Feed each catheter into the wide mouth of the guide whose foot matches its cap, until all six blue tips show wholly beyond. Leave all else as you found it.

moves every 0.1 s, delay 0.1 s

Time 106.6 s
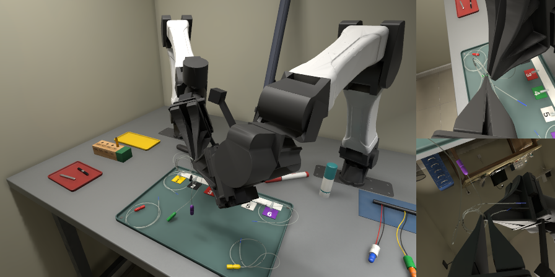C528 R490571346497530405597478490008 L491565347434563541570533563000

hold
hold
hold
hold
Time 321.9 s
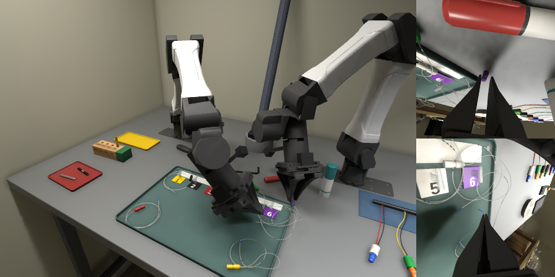C528 R527598344562572470573432488000 L550603366502587451597509521014

L504434485509514498500
R500516500502503502500 L511446474516527491500
R500507499501508505500 L513464464519543488500
R501499498500514508500 L509479460519559490500
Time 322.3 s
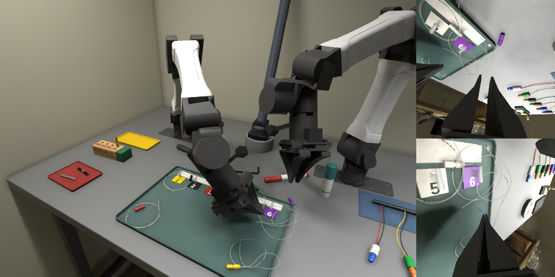C528 R527598344562572470573432488000 L548584358495589454598513515014

R501497497500521512500 L505490460514572495500
R502494496500526515500 L503495459508581502500
R501490493497531516500 L500493459498584511500
R498489490495534516500 L498489458488584518500
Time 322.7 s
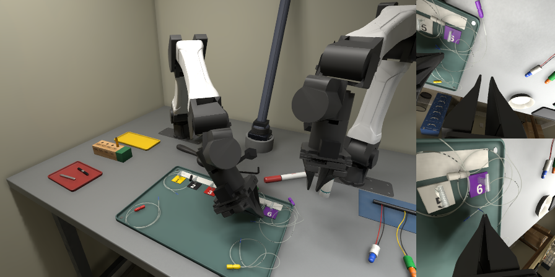C528 R528602346550580467577441474000 L553582345485596475594507468014

R495493490493537515500 L494487459479579522500
R493496490492538514500 L491487461473571523500
R493498490490537512500 L490489467472559521500
R494495489488534510500 L491491475474546517500
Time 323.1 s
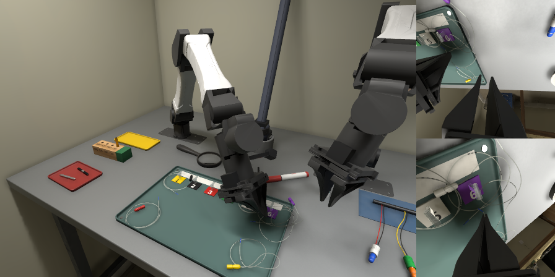C528 R529603346527585455575452455000 L555580334456588484555512417014

R495491490488528507500 L491492484479533513500
R496487491489522504500
R496483491 L493493494
R497482491491511500500
